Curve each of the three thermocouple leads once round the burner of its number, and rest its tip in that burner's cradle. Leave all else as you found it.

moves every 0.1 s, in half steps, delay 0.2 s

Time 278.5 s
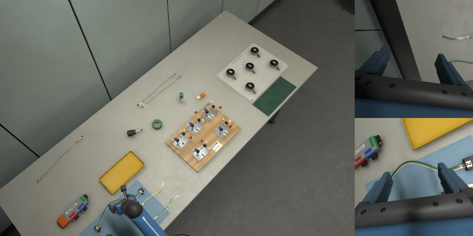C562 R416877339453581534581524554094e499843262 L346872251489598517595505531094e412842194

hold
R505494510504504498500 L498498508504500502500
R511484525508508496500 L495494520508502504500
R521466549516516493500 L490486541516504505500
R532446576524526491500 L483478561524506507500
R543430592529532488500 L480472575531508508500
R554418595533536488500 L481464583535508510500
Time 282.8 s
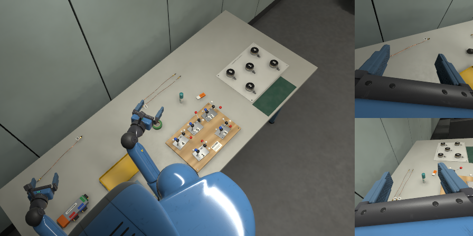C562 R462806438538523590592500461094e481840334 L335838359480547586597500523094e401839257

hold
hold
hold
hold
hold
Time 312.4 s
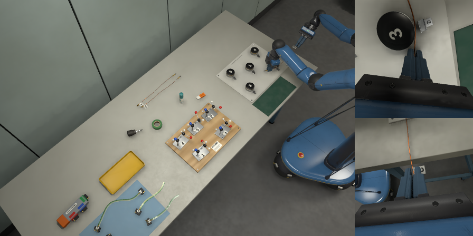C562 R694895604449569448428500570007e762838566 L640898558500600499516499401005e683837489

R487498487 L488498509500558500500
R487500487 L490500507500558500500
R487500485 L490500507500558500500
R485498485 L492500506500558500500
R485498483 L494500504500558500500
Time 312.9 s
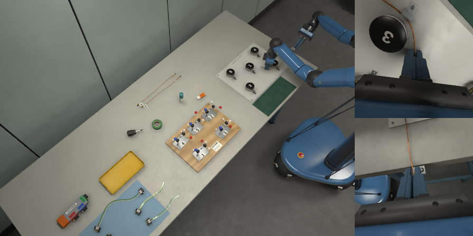C562 R691895601449569448428500570007e761839564 L637898560500600500461500408005e680834493

R485500483 L494498502500558500500
R483500481 L494498500500558500500
R485498483 L496500504500556500500
R487498487 L496500508500556498500
R489500489 L499498514500558500500
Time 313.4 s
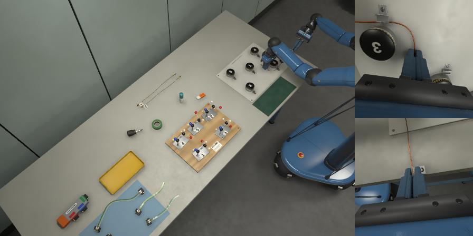C562 R687895596449569448428500570007e760840561 L635898561500600500419500442005e678833494

R491500490 L499498520500558500500
R494500492 L501498522500558500500
R494500492 L501500522500558500500
R492500492 L503500522500558500500
R492500492 L505498522500558500500
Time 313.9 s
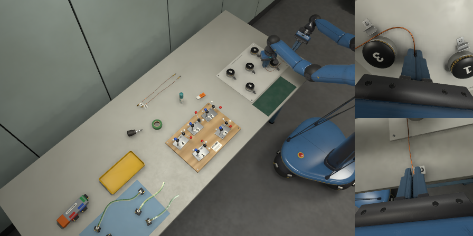C562 R684895593449568448428500570007e760840560 L635898566500600500400500493005e676829499

R492498492 L507498522502558500500
R494498492 L509498520502558500500
R494500492 L511498517500558500500
R494500492 L511500517500556500500
R494498492 L511500517500554500500
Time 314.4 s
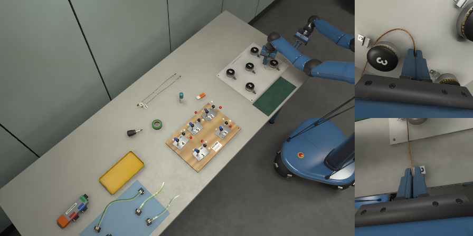C562 R682895591449568448428500570007e759841559 L636898572501600500412501547005e676824504

R494498494 L511500513500546500500
L504500504502518502500
R500500502 L496500496502488500514
R504500504 L494502492500474500500
L494502492500474500500
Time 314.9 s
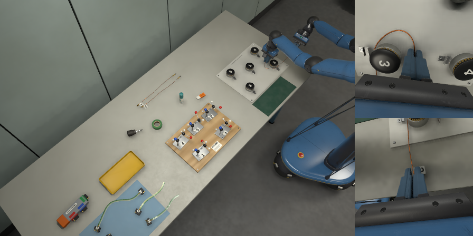C562 R681895590449568448428500570007e759841558 L639898575500600500432500573005e676822507

R502500502 L496502494500484500500
hold
hold
hold
hold
hold
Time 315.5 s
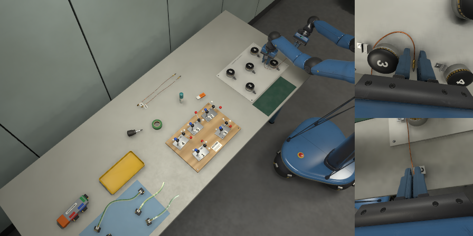C562 R682895590449568448428500570007e759841558 L637898574500600500421500562019e676823506

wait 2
L500492500
L500486498500496500500
L500484498500480500500
L498486498500460500500
L498488500500434500500
L500494498498412500500
L500496498500402500500
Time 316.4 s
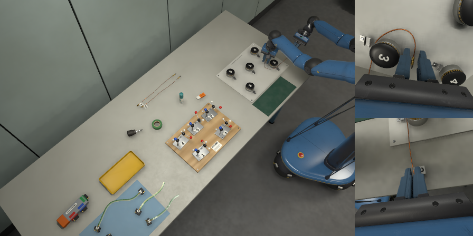C562 R682895590449568448428500570007e759841558 L637895574500600500413500549019e676824505

L498496498500400500500
L498498498500400500500
L498498498500400500500
L500498498500400500500
L500498498500400500500
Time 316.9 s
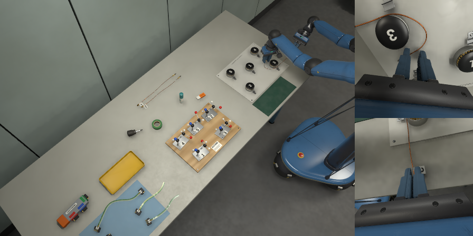C562 R682895590449568448428500570007e759841558 L637894573500600500408500461019e676824505

L498500498500400500500
L498502498500400500500
L500502498500400500500
L500500498500400500500
L498502496500400500500
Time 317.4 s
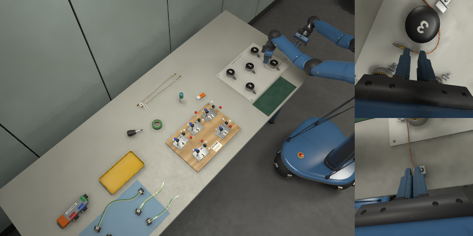C562 R682895590449568448428500570007e759841558 L636894573500600500479500402019e676824504

L498502496500402500500
L500504498500406500500
L500504500500414500500
L500506500500442500500
L500510500500470500500
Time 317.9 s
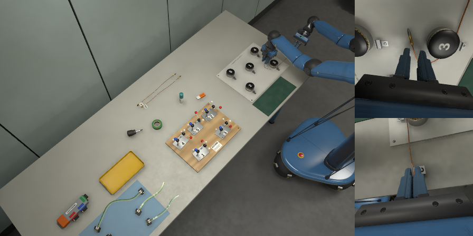C562 R682895590449568448428500570007e759841558 L636895572500600500566500425019e676824504

L500512498500488500500
L500512498
L500508500
L500504500500500500481
hold
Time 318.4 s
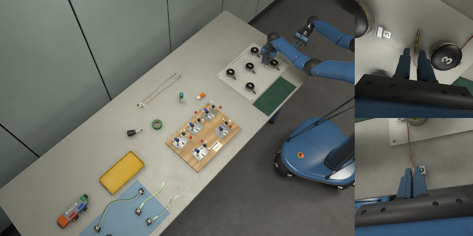C562 R682895590449568448428500570007e759841558 L636898572501600500585499448019e675823504

hold
hold
hold
hold
hold
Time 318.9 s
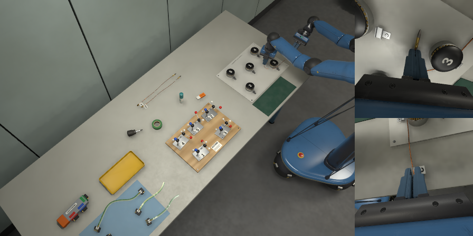C562 R681895590449568448428500570007e759841558 L636898572501600500586499448000e675823505

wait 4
L498498500
L498496500
L498494500
L500494500
hold
L498496502
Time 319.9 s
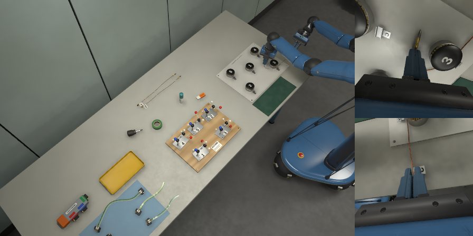C562 R681895590449568448428500570007e759841558 L636898572501600500586499448000e675823505

hold
hold
R500498500 L500500502500514502500
R498498498 L500500504500528502500
R498500496 L500500506500544500500
